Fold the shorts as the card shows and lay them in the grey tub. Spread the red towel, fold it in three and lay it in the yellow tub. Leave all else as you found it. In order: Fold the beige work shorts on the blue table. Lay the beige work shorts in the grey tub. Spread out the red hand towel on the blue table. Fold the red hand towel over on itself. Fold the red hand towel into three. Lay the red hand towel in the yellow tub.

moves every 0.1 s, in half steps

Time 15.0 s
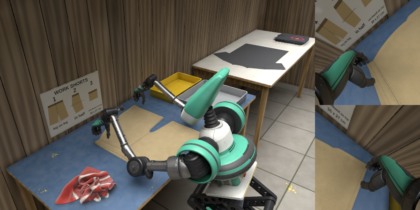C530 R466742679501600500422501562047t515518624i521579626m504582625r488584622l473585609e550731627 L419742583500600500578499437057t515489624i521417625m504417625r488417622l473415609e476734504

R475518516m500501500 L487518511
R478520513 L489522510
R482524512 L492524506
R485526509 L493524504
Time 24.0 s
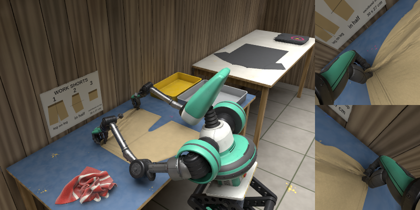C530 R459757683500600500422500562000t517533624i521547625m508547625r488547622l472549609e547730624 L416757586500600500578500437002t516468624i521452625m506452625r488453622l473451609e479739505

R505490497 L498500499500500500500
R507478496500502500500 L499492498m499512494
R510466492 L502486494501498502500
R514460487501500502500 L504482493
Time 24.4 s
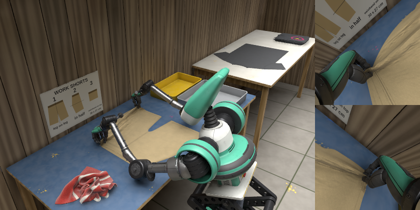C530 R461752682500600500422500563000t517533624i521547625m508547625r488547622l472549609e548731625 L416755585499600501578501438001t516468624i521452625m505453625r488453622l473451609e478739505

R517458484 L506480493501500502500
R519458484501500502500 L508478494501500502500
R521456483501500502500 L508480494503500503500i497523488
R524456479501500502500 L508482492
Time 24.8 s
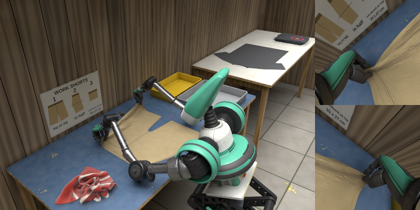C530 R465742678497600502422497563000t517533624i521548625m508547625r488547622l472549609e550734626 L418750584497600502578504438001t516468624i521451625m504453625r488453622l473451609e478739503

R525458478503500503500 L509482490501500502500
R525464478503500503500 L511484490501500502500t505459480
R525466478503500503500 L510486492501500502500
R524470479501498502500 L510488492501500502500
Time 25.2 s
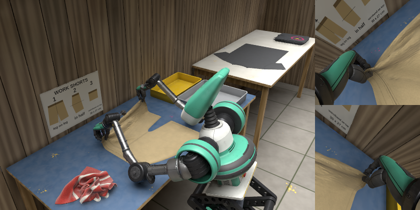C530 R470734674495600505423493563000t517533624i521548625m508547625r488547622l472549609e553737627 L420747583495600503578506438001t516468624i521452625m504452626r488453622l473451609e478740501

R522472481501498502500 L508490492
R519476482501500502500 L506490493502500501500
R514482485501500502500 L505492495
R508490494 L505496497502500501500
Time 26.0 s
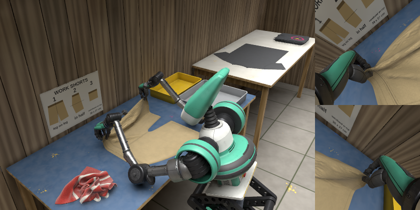C530 R474730671493600506422491562000t517533624i521548625m508547625r488547622l472549609e555739627 L421745581494600505578508438001t516468624i521452625m504452626r488453622l473451609e478741500

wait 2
R500502500 L500502500
Re507494498 Le505492497
Re510488494 L500502500e508484494
R502498499e513484491 Le512478493
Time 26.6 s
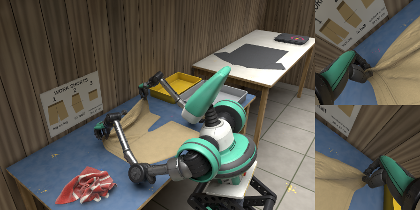C530 R474730671493600506422491562000t517533624i521548625m508547625r488547622l472549609e556737627 L421745582494600505578508438001t516468624i521452625m504452626r488453622l473451609e479740499

Re513484489 Le514480493
R500504500e516478488 L501504498e517474492
Re518474486 Le519470492
Re518470486 Le520464493
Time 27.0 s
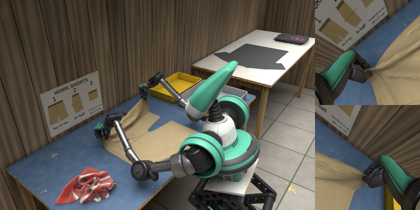C530 R474730671493600506422491562000t517533624i521548625m508547625r488547622l472549609e559733624 L421746581494600505578508438001t516468624i521452625m504452626r488453622l473451609e482734497

Re519466484 Le520460493
Re519464484 Le522458495
Re519462484 L500502500e522458495
R500502500e517462484 Le521458497
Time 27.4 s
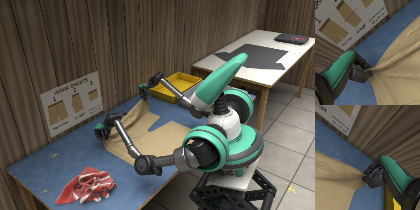C530 R474730671493600506422491562000t517533624i521548625m508547625r488547622l472549609e563725621 L421746581494600505578508438001t516468624i521452625m504452626r488453622l473451609e487725496

R500500500e514462485 L500500500e519458499
Re514464485 Le519458499
R501498498e512466487 L501500498e516460500
Re511468488 L501498498e516464502
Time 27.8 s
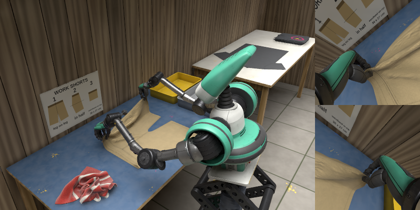C530 R474730670493600506422491562000t517533624i521548625m508547625r488547622l472549609e566717618 L421746581494600505578508438001t516467624i521452625m504452626r488453622l473451609e491716496

R502498501e509472490 Le514468502
Re506476491 L500496500e510472503
Re505480495 Le508478502
R500498500
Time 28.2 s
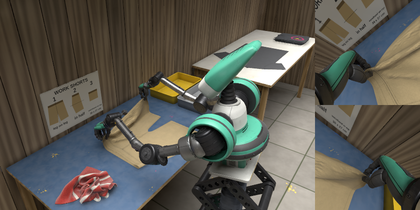C530 R474730671493600506422491562000t517533624i521548625m508547625r488547622l472549609e568711616 L421745581494600505578508438001t516467624i521452625m504452626r488453622l473451609e493710497

R500496500e502492499 Le504490501
hold
hold
hold
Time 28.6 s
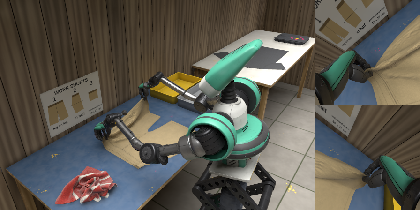C530 R474730671493600506422491562000t517533624i521548625m508547625r488547622l472549609e568710616 L421746581494600505578508438001t516467624i521452625m504452626r488453622l473451609e494708497

hold
hold
hold
hold
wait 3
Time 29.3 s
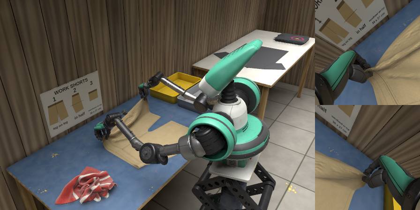C530 R474730671493600506422491562000t517533624i521548625m508547625r488547622l472549609e568710616 L421746581494600505578508438001t516467624i521452625m504452626r488453622l473451609e494709497

R506490493503500505500 L503492497501500504500
R513480489506500508500 L508486492504500507500
R519474484508500510500 L513482489506500508500
R522470479510500511500 L516480488508500510500
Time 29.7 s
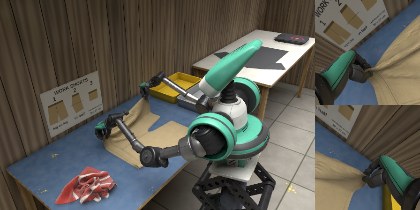C530 R476727669488599510423484562000t517533624i521548625m508547625r488547622l472549609e572714616 L422743580490599508578513438001t516467624i521451625m504452626r488453622l473451609e494712493

R527468476511500513500 L516478486511500513500
R529466475512500516500 L519478484513500514500
R532466471514500518500 L521476483512500516500
R536466466514500518500 L524476481512500518500
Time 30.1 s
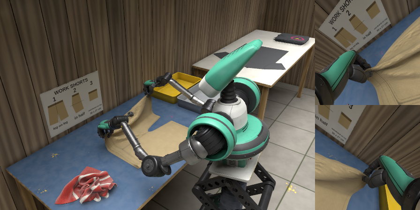C530 R481720664476595519426470560000t517533624i521548625m508547625r488547622l472549609e581722614 L426739577479597516576526440000t516467624i521451625m504452626r488453622l473451609e496718484

R538468465516500519500 L526478480514500518500
R538470465515500521500 L526482478516500519500
R539474463515498521500 L526484478516502519500
R541474463515498521500 L526484478515500521500
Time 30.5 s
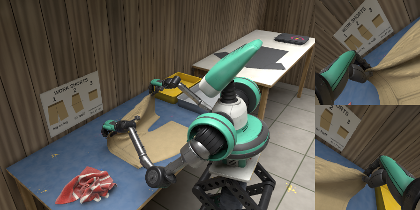C530 R489713657462588529432452555000t517533624i521548625m508547625r488547622l472549609e593730610 L431734573466590526570543443000t516467624i521451625m504452626r488453622l473451609e501725474

R540478465518500519500 L526486478515500521500
R538480465516500519500 L526490478516500519500
R536484466514500518500 L524490479516500519500
R535486468514500518500 L524492481514502518500
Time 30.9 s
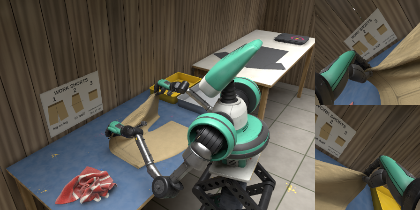C530 R497708650450577539440437549000t517534624i521548625m508547625r488547622l472549609e604736604 L436731569453581536563559450000t516467624i521451625m504452626r488453622l473451609e509731465

R532488471512500516500 L521494483512502516500
R527490474511500513500 L519496484513500514500
R524492479510500511500 L516498488510500511500
R519496484508500508500 L513498491508500510500
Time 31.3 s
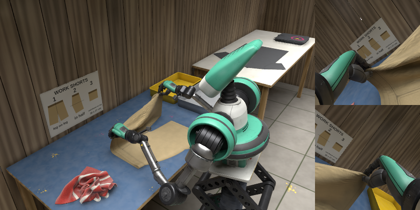C530 R503706645443568546447427543000t517534624i521548625m508547625r488547622l472549609e613739597 L440730566446572543556569455000t516467624i521451625m504452626r488453622l473451609e516735461

R511498490 L508498494
R503498497
L498500499
hold
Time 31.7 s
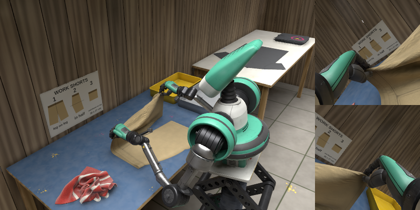C530 R505706644442566547449425541000t517534624i521548625m508547625r488547622l472549609e615740595 L441730565444569545554572456000t516467624i521451625m504452626r488453622l473451609e518736460

hold
hold
hold
hold
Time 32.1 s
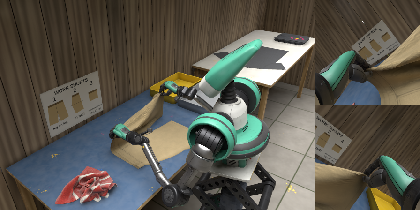C530 R504706644442566547448425542000t517534624i521548625m508547625r488547622l472549609e615740595 L441730565444570545554572456000t516467624i521451625m504452626r488453622l473451609e518736460

hold
R498500501 L498498499 B499500500
R496500501 L496498501 B498500499
R493498502 L494498500500498500500 B497501498
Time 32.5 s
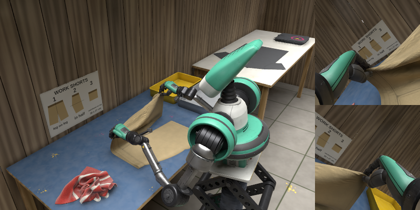C530 R504706644442566547449425542000t517534624i521548625m508547625r488547622l472549609e614740595 L440730566444570545554572456000t516467624i521451625m504452626r488453622l473451609e518736460

R491498504499498502500 L491498502e493496502 B495501498
R487498503 L489498501 B494501498
R484498504 L487498501 B493501497
R482498506 L487500503500498500500 B492501496
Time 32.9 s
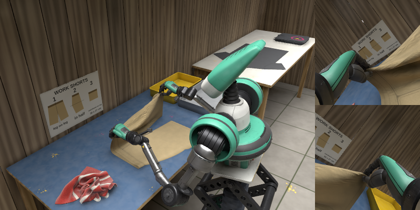C530 R504706644441566547449425542000t517534624i521548625m508547625r488547622l472549609e614739594 L440730565444570545554572456000t516467624i521451625m504452626r488453622l473451609e518735460

R480500507500498500500 L482500504 B490501496
R478498507 L481496503502498501500 B489502496
R475498508502498501500e483494516 L481496503 B489502495
R473496507502498501500 L479498503500498500500 B488502495
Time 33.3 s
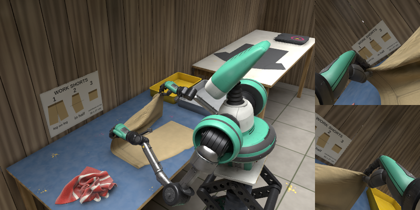C530 R504706644441566547449425541000t517534624i521548625m508547625r488547622l472549609e615738593 L440730565444569545554572456000t516467624i521451625m504452626r488453622l473451609e519734460

R470500511500498500500 L476500504500496500500 B487502495
R468500510 L476498504 B486502494
R468496510500496500500 L474498504500498500500 B486502494
R468496510 L472498505500498500500 B485502494
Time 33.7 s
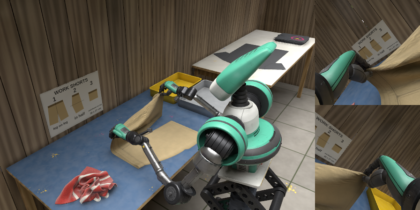C530 R504706644441566547448425541000t517534624i521548625m508547625r488547622l472549609e615737592 L440730565444570545554572456000t516467624i521451625m504452626r488453622l473451609e521733461

R466500512 L472500505500496500500 B484503493
R464500511499498502500 L472498505 B484503493
R464496511499496502500 L470496504499498502500 B484503493
R462498513 L469498506499496502500 B483502493
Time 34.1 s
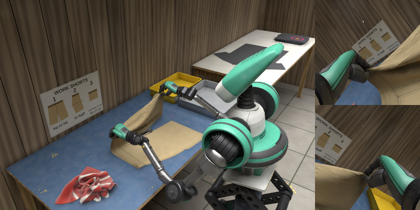C530 R504706643441566547449425542000t517534624i521548625m508547625r488547622l472549609e616735589 L440730565444569545554572456000t516467624i521451625m504452626r488453622l473451609e522731461

R463500513500498500500 L469500506500496500500 B483502493
R463498513502496501500 L470498504 B483502493
R463498513 L470498504500498500500 B483503493
R462498511500498500500 L470498504500496500500 B483503493
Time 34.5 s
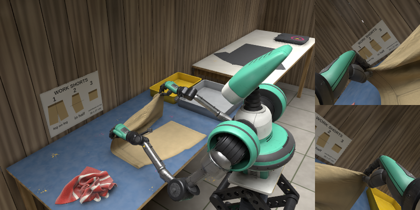C530 R504706644441566547449425541000t517534624i521548625m508547625r488547622l472549609e617732586 L440730565444570545554572456000t516467624i521451625m504452626r488453622l473451609e525729462

R464498511500498500500 L470498504 B484503493
R464498511 L472498505500498500500 B484502493
R466500512499496502500 L473498507500496500500 B484502493
R468498512 L474498505 B485502494
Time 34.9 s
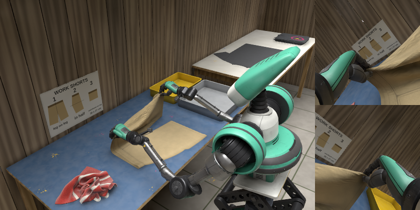C530 R505706643441566547449425542000t517534624i521548625m508547625r488547622l472549609e617729583 L441730565444570544555572456000t516467624i521451625m504452626r488453622l473451609e527727463

R470498513500498500500 L474498504 B486503494
R466498510500498500500 L474500504500498500500 B486502494
R469500508 L476500504500496500500 B487502494
R475498510502498501500 L478498505 B488502495
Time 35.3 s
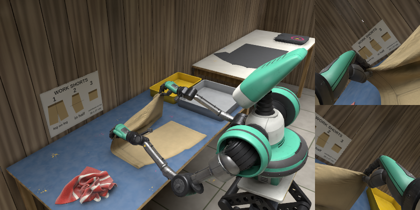C530 R505706643441566547449425542000t517534624i521548625m508547625r488547622l472549609e618726580 L441730565444570544554572456000t516467624i521451625m504452626r488453622l473451609e529725464

R477498510 L480496505 B489502495
R476498506500498500500 L481500503500498500500 B489501496
R480500505 L483500502 B490501496
R484498506 L487498503 B492502497
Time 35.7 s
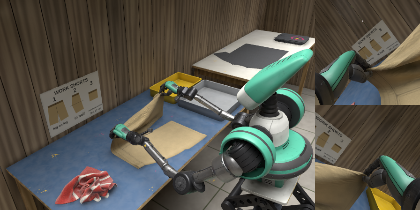C530 R505706643442566547449425542000t517534624i521548625m508547625r488547622l472549609e618722577 L441730565444570545554572456000t516467624i521451625m504452626r488453622l473451609e531722465

R486498507500498500500 L489498501500498500500 B493502497
R484498504 L487500501 B494501497
R491500504 L490500499 B495500498
R495498503 L496496501 B497500499
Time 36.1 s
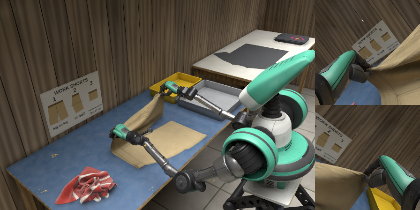C530 R505706643442566547449425542000t517534624i521548625m508547625r488547622l472549609e618720576 L441730565444570545554572456000t516467624i521451625m504452626r488453622l473451609e532721465

R498498501 L498498501 B498500499
hold
R498500499
hold
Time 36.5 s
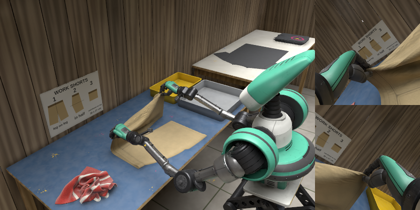C530 R505706643442566547449425542000t517534624i521548625m508547625r488547622l472549609e618720576 L441730565444570545554571456000t516467624i521451625m504452626r488453622l473451609e532721466

hold
hold
hold
hold
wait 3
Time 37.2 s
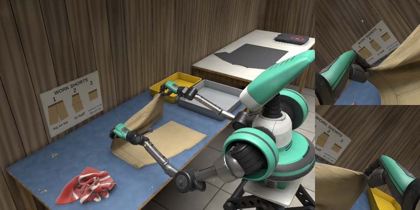C530 R505706643442566547449425542000t517534624i521548625m508547625r488547622l472549609e618720576 L441730565444570545554572456000t516467624i521451625m504452626r488453622l473451609e532721466

R508500492 L505498495
R516500486501500502500 L508500492501500502500
R524502481503500505500 L511500488
R526504478505500503500 L513500489503500503500
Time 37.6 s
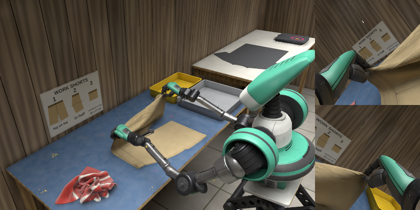C530 R508706640440564548450423541000t517534624i521549625m508547625r488547622l472549609e621723574 L443730564443569545553573457000t516467624i521451625m504452626r488453622l473451609e533722464

R529506475505500503500 L514502487503500503500
R532508473503498505500 L516504488503500503500
R534510472503498505500 L516502486503500505500
R537512470505500505500 L519504484503500505500
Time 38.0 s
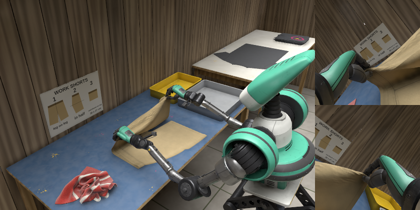C530 R515708635438561549452421538000t517534624i521549625m508547625r488547622l472549609e628730570 L446731561441566547551575458000t516467624i521451625m504452626r488453622l473451609e536726461

R539516469 L519506484503500503500
R539518469503500503500 L519506482
R540518467t503539480 L519508482501498502500
R540520465501500502500 L519508482503498503500
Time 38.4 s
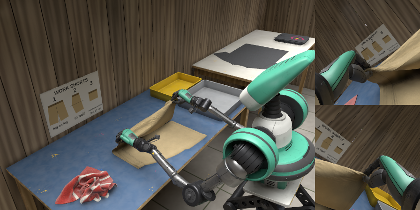C530 R524712628437559551454419537000t518534624i521549625m508548625r488547622l472549609e636736564 L450732557440564548550577460000t516467624i521451625m504452626r488453622l473451609e540731457

R542524468 L521510485
R540528467 L519510482501500502500
R540530467 L517512482
R537534468 L517516484
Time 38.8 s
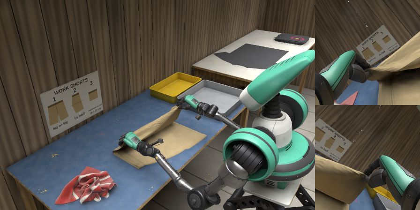C530 R533719621437558551455419537000t518534624i521549625m508548625r488547622l472549609e646741556 L454735554439563548549578461000t516467624i521451625m504452626r488453622l473451609e545734454

R536536472 L516518486
R534538472 L516518486501500502500
R534538474 L516518488
R533540476 L516516488
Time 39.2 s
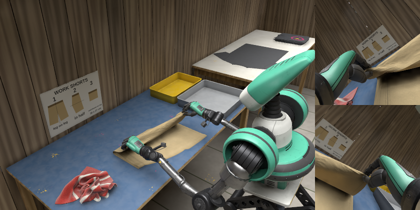C530 R540727615436558551455419537000t518534624i521549625m508548625r488547622l472549609e654744547 L458739551439562549548578461000t516467624i521451625m504452626r488453622l473451609e550737452

R531538477 L514516487
R529540477 L511518488
R526538478 L511516490
R525536482499500498500 L511516490
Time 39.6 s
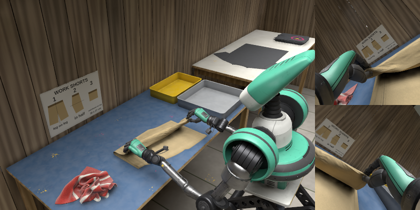C530 R546736610437558551455419537000t518534624i521549625m508548625r488547622l472549609e660745537 L460743549439562549548578461000t516467624i521451625m504452626r488453622l473451609e554739451

R523534483 L509514490
R521532485499500498500 L506514491499500498500
R518532488497500497500 L506512493
R513528489497500497500 L505510495
